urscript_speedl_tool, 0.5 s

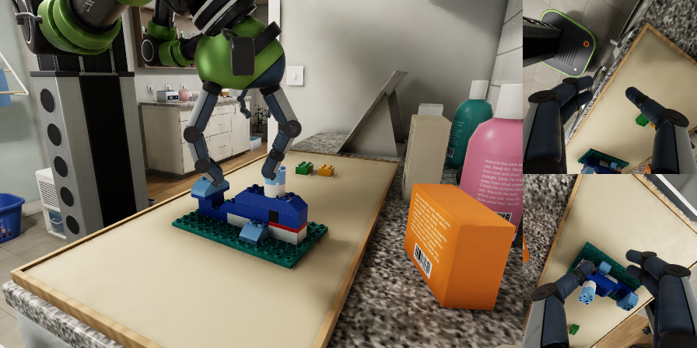R -21 99 335, 0 100 0, -98 0 -17, 43, tips 0 -30 145, 12 29 146, -12 30 147. L -10 107 942, 0 100 0, 100 0 -5, 43, tips 0 30 145, 12 -29 146, -12 -30 147. Base. Camera 251, 0 30 95, 100 0 0

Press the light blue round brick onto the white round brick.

speedl(in_tool([0.009, 0.007, 0.010, 0.00, -0.01, 0.01]), a=5) # right
rq_move(168) # right
set_thumb([0.000, 0.000, 0.000]) # right
set_index([0.000, 0.000, 0.000]) # right
set_middle([0.000, 0.000, 0.000]) # right
speedl(in_tool([0.000, 0.000, 0.000, 0.00, 0.00, 0.00]), a=5) # left
rq_move(167) # left
set_thumb([0.000, 0.000, 0.000]) # left
set_index([0.000, 0.000, 0.000]) # left
set_middle([0.000, 0.000, 0.000]) # left
set_base([0.000, 0.000, 0.000])
